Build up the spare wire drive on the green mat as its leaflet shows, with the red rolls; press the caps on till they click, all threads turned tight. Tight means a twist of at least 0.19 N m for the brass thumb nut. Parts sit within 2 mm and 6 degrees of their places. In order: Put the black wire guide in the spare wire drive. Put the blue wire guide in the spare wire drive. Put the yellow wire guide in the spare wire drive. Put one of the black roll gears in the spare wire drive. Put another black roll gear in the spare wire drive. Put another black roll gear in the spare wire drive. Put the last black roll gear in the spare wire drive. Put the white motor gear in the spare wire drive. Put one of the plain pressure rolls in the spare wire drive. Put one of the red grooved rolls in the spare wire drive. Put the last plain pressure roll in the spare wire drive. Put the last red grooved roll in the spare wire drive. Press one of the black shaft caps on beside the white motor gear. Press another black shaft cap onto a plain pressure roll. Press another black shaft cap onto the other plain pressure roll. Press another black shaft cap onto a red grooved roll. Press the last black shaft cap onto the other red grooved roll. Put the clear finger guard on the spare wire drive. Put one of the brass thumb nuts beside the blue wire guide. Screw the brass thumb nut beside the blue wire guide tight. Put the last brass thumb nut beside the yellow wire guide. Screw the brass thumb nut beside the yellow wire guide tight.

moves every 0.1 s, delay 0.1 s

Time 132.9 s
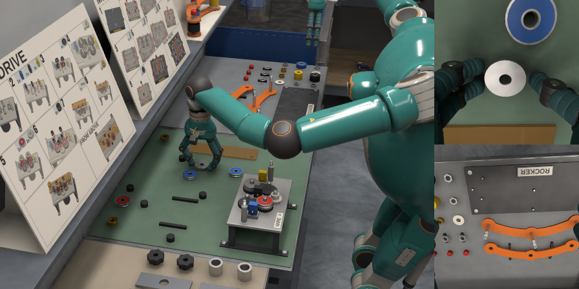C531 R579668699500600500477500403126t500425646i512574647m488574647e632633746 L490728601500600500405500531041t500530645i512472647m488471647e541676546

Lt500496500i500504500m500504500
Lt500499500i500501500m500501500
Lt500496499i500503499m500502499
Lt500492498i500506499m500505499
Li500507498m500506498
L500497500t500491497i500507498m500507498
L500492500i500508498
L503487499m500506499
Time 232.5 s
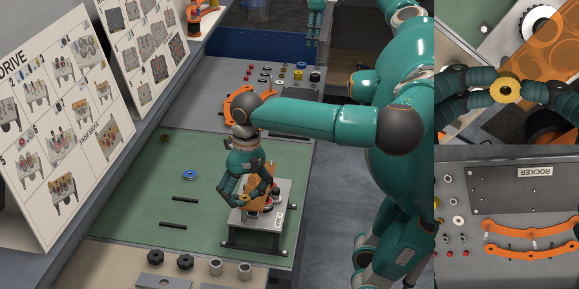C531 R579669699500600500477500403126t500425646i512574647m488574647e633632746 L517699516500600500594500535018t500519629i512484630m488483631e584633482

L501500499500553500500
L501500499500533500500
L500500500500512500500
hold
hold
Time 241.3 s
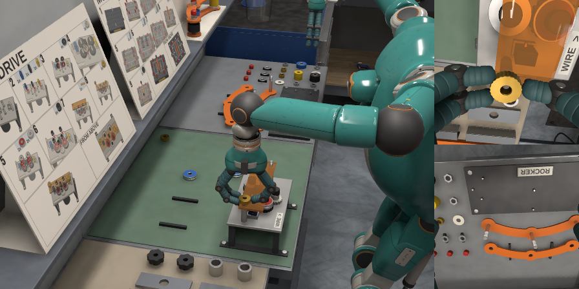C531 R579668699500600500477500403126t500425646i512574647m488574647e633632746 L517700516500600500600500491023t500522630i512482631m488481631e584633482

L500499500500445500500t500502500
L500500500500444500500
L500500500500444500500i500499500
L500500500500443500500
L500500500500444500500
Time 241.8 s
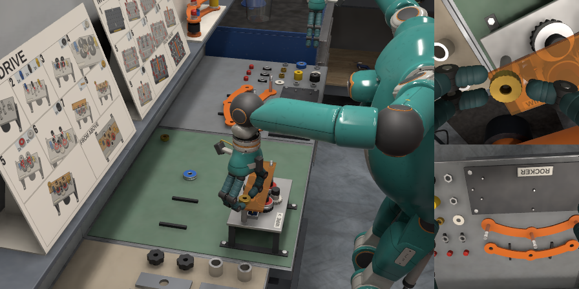C531 R579668699500600500477500403126t500425646i512574647m488574647e633632746 L517700516500600500559500580032t500525630i512477631m488477631e584634482

L499500500500444500500
Re500500500 L499500500499444500500e500497501
L500500500499444500500
L500500501500444501500
L500500500500444501500
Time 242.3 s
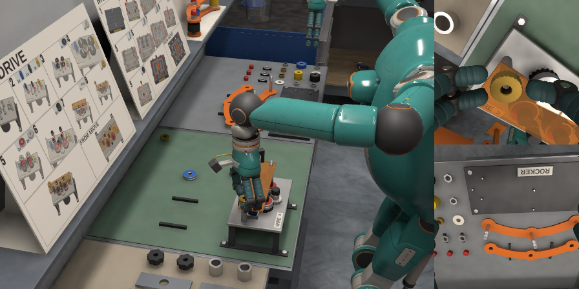C531 R579668699500600500477500403126t500425646i512574647m488574647e633632746 L517700516500600500458500591032t500525630i512477631m488476631e583633482

L500500499500444500500
L500500499500444500500
L500500500500444500500
L500500500500444500500
L500500500500443500500
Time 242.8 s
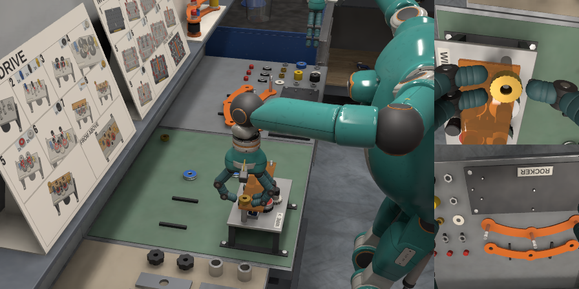C531 R579668699500600500477500403126t500425646i512574647m488574647e633632746 L517700516500600500400500507032t500525630i512477631m488476631e584633482

L500500500500444500500
L500500500500444500500
L500500500500443500500
L500500500500443500500e501497501
L501500500500444500500
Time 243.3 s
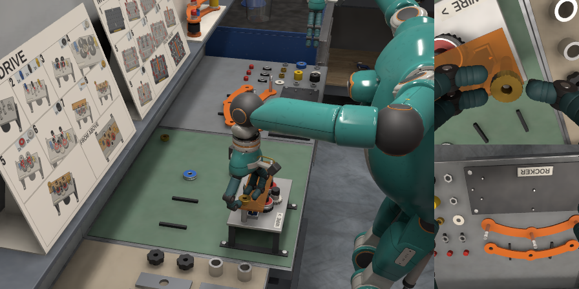C531 R579668699500600500477500403126t500425646i512574647m488574647e633632746 L517700516500600500446500416032t500525630i512477631m488476631e584633482

L501500500500444500500
L500500499500443500500
L500500500500444500500
L500500500500448500500
L500500500500467500500
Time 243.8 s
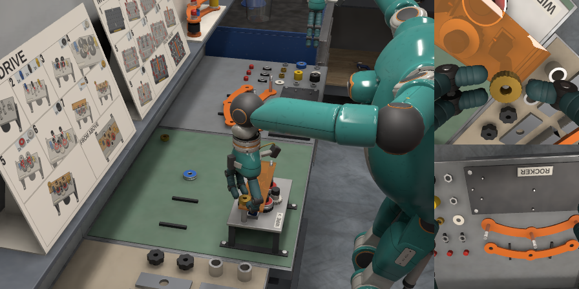C531 R579668699500600500477500403126t500425646i512574647m488574647e633632746 L517700516500600500548500412032t500525630i512477631m488476631e584632482

hold
hold
hold
Lt500494500i500505500m500506500
L500500501
L500500501500501501500i500505500
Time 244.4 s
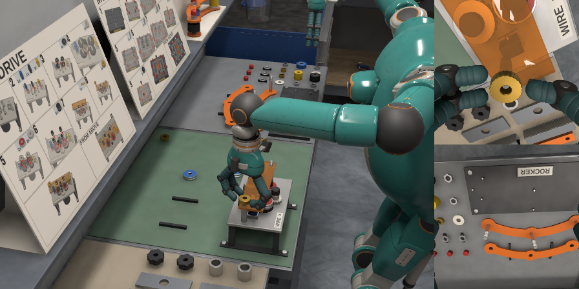C531 R579668699500600500477500403126t500425646i512574647m488574647e633632746 L517700516500600500571500430030t500524630i512477631m488477631e584633482

Lt500502500i500505500m500505500
L500500500500502500500t500501499i500501499m500501499
L500500500500504499500t500498498i500501499m500502498
L500500500500507500500t500496498i500501499m500503498
L500500500500511500500t500499499i500500499m500501499
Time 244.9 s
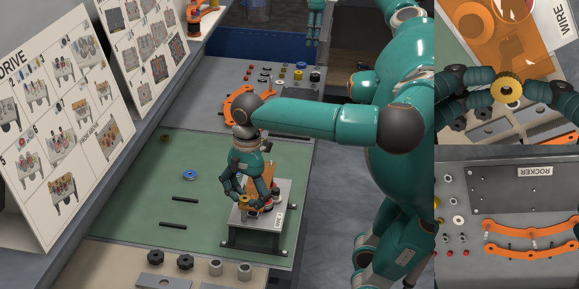C531 R579668699500600500477500403126t500425646i512574647m488574647e633632746 L517700516500600500568500427022t500522629i512483630m488483631e584633482

L500500500500520500500t500497500i500502500m500503500
L500500500500530500500t500497499m500503499
L500500500500541500500
L500500500500550500500t500497499i500503499m500503499
L500500500500555500500t500496499
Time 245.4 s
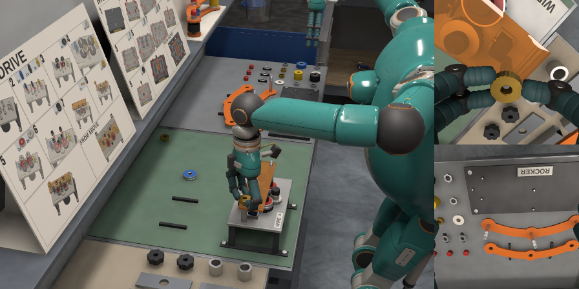C531 R579668699500600500477500403126t500425646i512574647m488574647e633632746 L517700516500600500528500404020t500520629i512483630m488484630e584633482

L500500500499556500500i500503499m500504499e499497502
L500500501499556500500t500495498i500504498m500504498
L500500501500556500500t500495498m500505498
L500500501500555500500t500494497i500505498
L500500501500555500500
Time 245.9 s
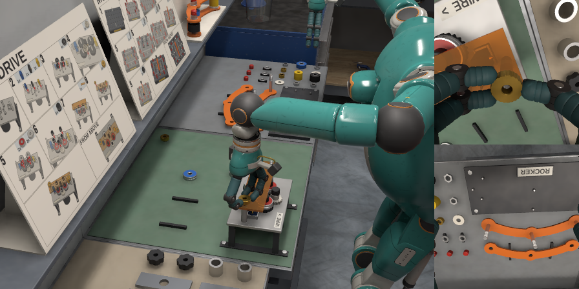C531 R579668699500600500477500403126t500425646i512574647m488574647e633632746 L517700516500600500430500429019t500520629i512484630m488484630e584632482

L500500501500556500500t500493497i500505498m500505498
L500500501500556500500
L500500501500557500500
L500500501500555500500
L500500501499556500500
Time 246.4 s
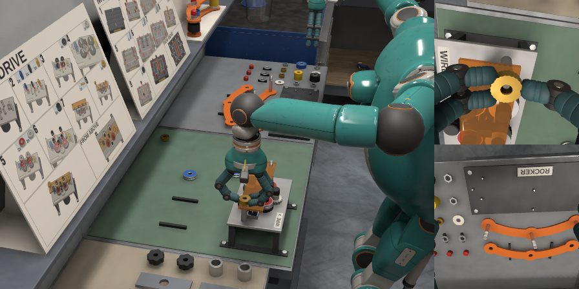C531 R579668699500600500477500403126t500425646i512574647m488574647e633632746 L517700516500600500403500526018t500520629i512484630m488484630e584633482

L501500501499556500500
L501500501500556500500
L501500501500556500500
L501500501500555500500e500496502
L501500501500556500500
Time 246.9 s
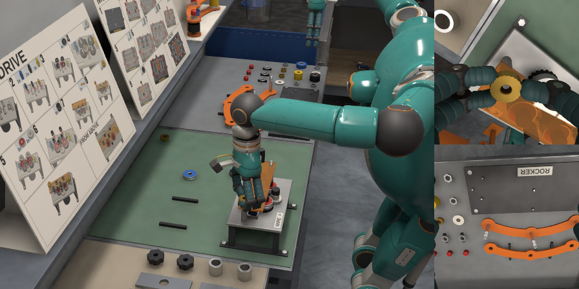C531 R579668699500600500477500403126t500425646i512574647m488574647e633632746 L517700516499600500475500597018t500519629i512484630m488484630e584633482

L501500501500556500500
L501500500500556500500
L501500500500556499500
L501500500499556500500
L500500500500555500500
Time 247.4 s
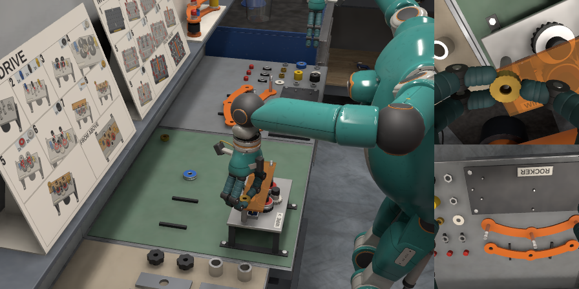C531 R579668699500600500477500403126t500425646i512574647m488574647e633632746 L517700516500600500572500569018t500519629i512484630m488484631e584633482

L500500500500555500500
L500500500500556500500
L500500500500552500500
L500500500500532500500
L500500500500511500500
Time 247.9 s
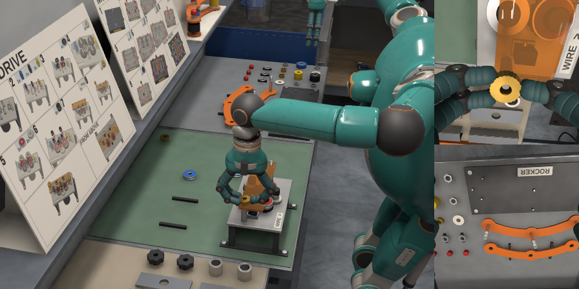C531 R579668699500600500477500403126t500425646i512574647m488574647e633632746 L517700516500600500596501473018t500519629i512484630m488484631e584633482

Li500506497
hold
Lt500496498i500505497m500504498
L500500501499496499500t500499499i500502499m500502499
L500500501499491499500t500501500i500499500m500499500
L501500501500482500500t500502500i500498500m500498500
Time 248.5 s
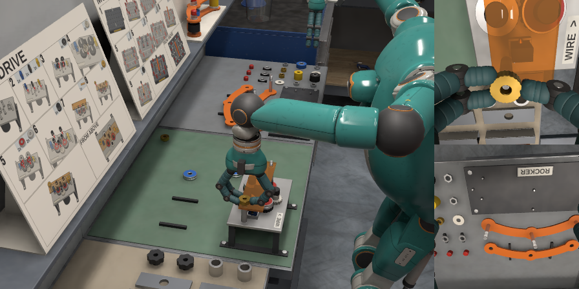C531 R579668699500600500477500403126t500425646i512574647m488574647e633632746 L517700516500600500594500466019t500520629i512484630m488484631e584634482

L501500500500471500500t500503500i500496500m500497500
L500500500500458500500t500504500i500495500m500496500
L500500500500448500500i500495500m500494499
L500500500500445500500
L500500500499444500500m500498500
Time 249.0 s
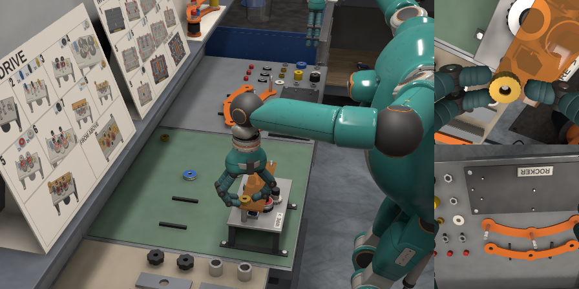C531 R579668699500600500477500403126t500425646i512574647m488574647e633632746 L517700516501600500596499530028t500524629i512479630m488479631e584634482

L500500500499444501500e500496502
L500500500500444501500
L499500500500443501500
L500501500500444500500
L500500500500443500500
